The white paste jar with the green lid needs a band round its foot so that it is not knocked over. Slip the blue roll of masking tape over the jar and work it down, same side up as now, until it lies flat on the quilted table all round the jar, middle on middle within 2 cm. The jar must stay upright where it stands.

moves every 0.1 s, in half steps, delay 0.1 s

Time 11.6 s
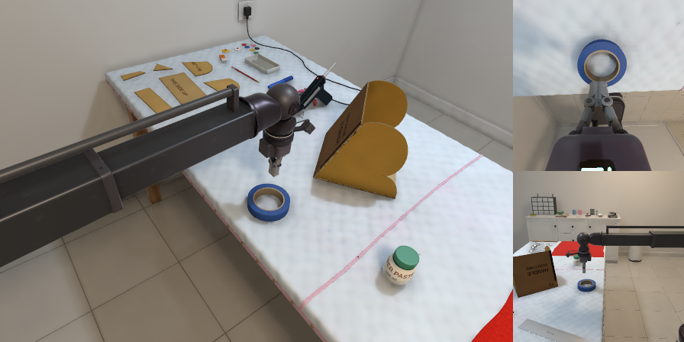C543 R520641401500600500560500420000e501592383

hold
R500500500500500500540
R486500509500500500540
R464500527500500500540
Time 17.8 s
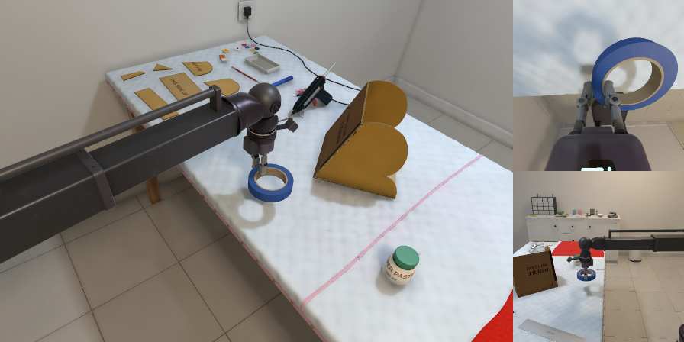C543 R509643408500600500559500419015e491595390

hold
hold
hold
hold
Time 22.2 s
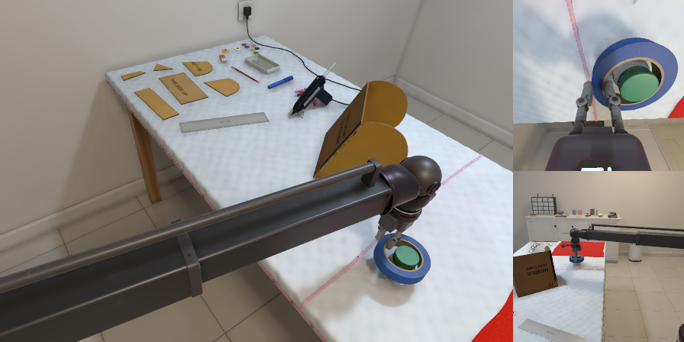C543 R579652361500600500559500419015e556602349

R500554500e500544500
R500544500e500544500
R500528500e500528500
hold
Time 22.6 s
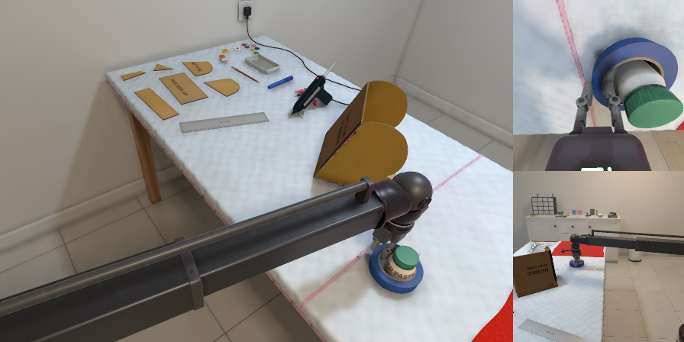C543 R579662361500600500559500419015e557612349

hold
R499498501
R499498501500500500510
R499498501500500500504
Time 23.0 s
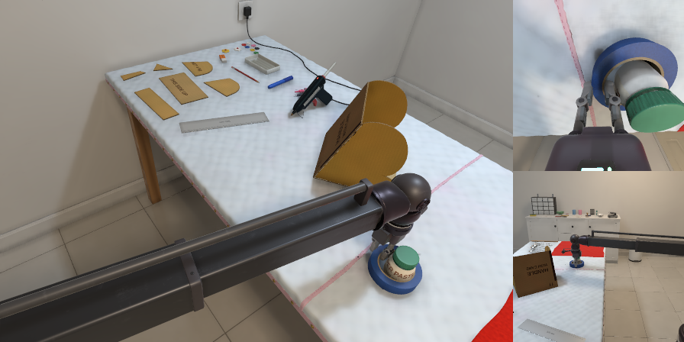C543 R579662361500600500559500419015e556613349

hold
hold
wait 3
R500496500
R500486500e501486499
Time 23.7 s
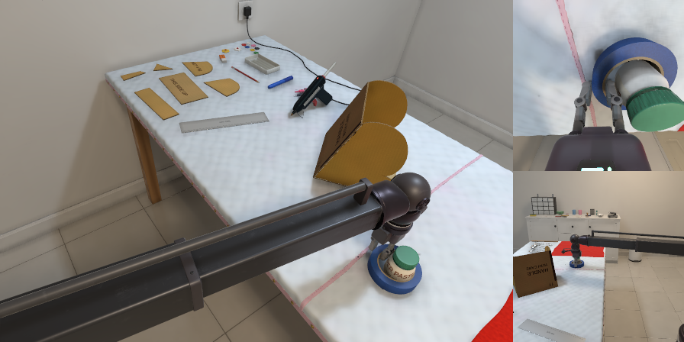C543 R579662361500600500559500419020e556613349

R500470500e501470499
R499454499e501460499
R499442499e500454500
R500440500e500454500
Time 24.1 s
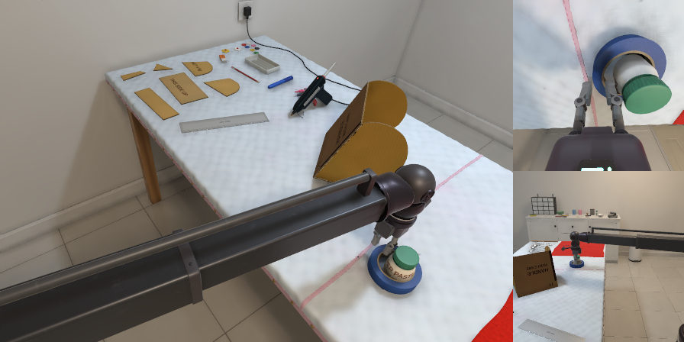C543 R578655361500600500559500419020e556608349

R501442501e501456499
R500442500e501456499
R500442500e500456500
R500444500e500456500
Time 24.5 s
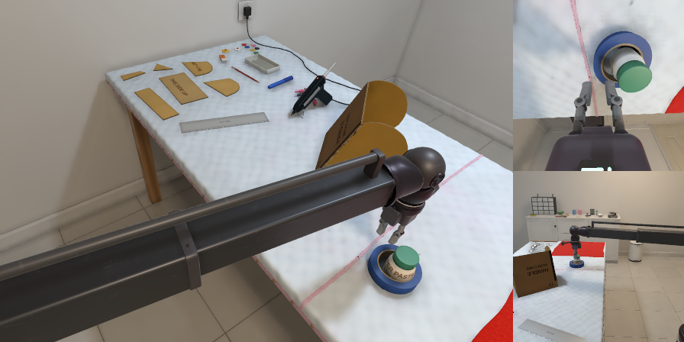C543 R579645361500600500559500419020e556597349

R500452500e500456500
R500466500e500466500
hold
hold
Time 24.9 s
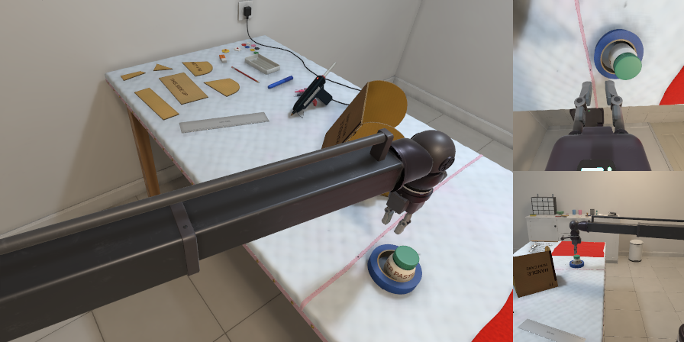C543 R579637361500600500559500419020e556588349

hold
hold
R483498486500500500540
R464498471500500500540
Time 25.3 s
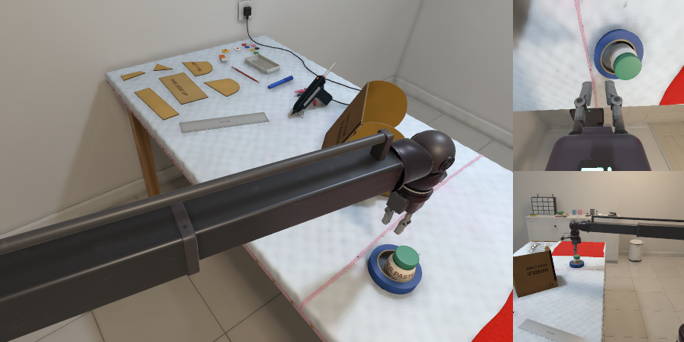C543 R578637361500600500559500419020e556588349

R446498458500500500540
R439500451500500500540
R440500452500500500531
R448500459
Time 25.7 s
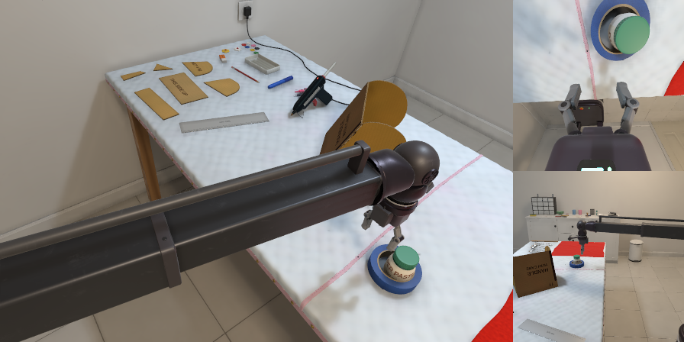C543 R567637351500600500559500419058e546588341

R462500470
R477500481
R488500492
hold
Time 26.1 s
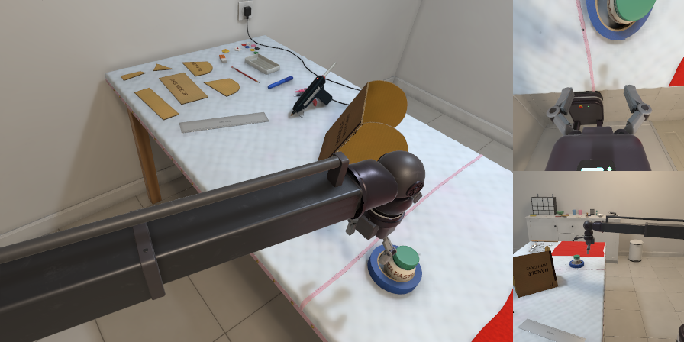C543 R560637346500600500559500419070e537588335

R500500500
hold
hold
hold
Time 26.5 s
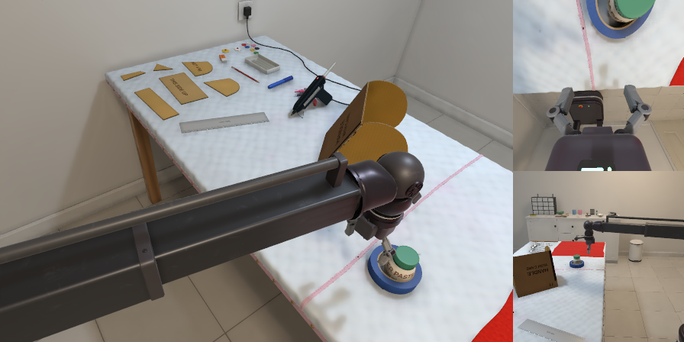C543 R559637345500600500559500419070e537588334

hold
hold
hold
hold
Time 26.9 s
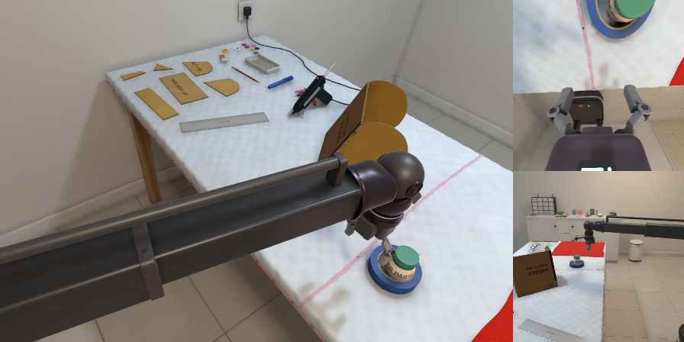C543 R559637345500600500559500419070e537588334

done
